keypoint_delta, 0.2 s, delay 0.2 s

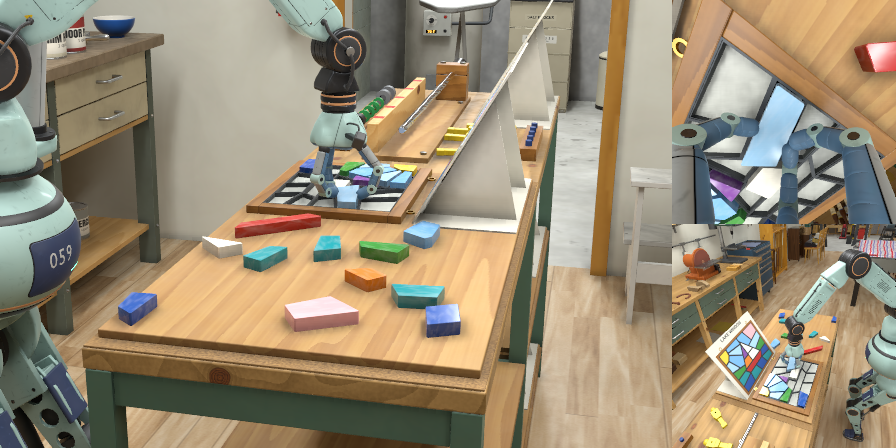R 6 488 1711, 1 100 -2, -99 1 15, 25, tips 0 -37 135, 12 8 130, -2 9 133. Base. Camera 519, 0 30 95, 100 0 0

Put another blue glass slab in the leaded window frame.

R500487500523500497477501503t500490509i516509506m479509504 B500500500
